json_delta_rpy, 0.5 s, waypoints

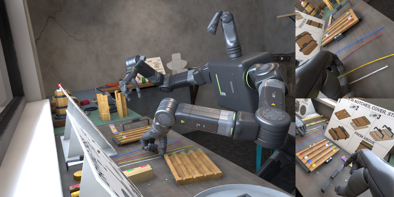R 506 -243 152, -18 38 -91, 90 43 0, 35, tips 15 12 124, 15 81 125, 6 43 74, -10 40 66, -21 39 59. L 538 187 -5, 2 -5 -100, -26 96 -5, 4, tips 18 -33 106, 18 -61 108, 6 -44 75, -10 -40 66, -21 -39 60. Base. Camera 793 1083 390, -26 -95 -18, -95 28 -12

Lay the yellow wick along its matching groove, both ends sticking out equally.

{"right": {"position": {"x": 0.6, "y": -0.5, "z": 0.1}, "rotation": {"roll": -0.2, "pitch": 0.1, "yaw": -0.8}, "grip": 0.37, "thumb": {"thumb_x": -0.1, "thumb_y": 0.1, "thumb_z": 0.5}, "index": {"index_x": 0.0, "index_y": 0.2, "index_z": 0.0}, "middle": {"middle_x": 0.0, "middle_y": 0.0, "middle_z": 0.1}, "ring": {"ring_x": -0.1, "ring_y": 0.1, "ring_z": 0.4}, "little": {"little_x": 0.1, "little_y": 0.0, "little_z": 0.4}}, "left": {"position": {"x": -0.3, "y": -0.5, "z": -2.9}, "rotation": {"roll": -0.4, "pitch": -0.3, "yaw": 0.0}, "grip": 0.00, "thumb": {"thumb_x": 0.0, "thumb_y": -4.0, "thumb_z": 1.0}, "index": {"index_x": 0.8, "index_y": 8.0, "index_z": 0.9}, "middle": {"middle_x": -0.1, "middle_y": -0.4, "middle_z": -0.1}, "ring": {"ring_x": -0.3, "ring_y": -0.1, "ring_z": 0.3}, "little": {"little_x": 0.3, "little_y": 0.7, "little_z": -0.2}}, "base": {"forward": -0.1, "left": 0.0, "turn_left": 0.0}}
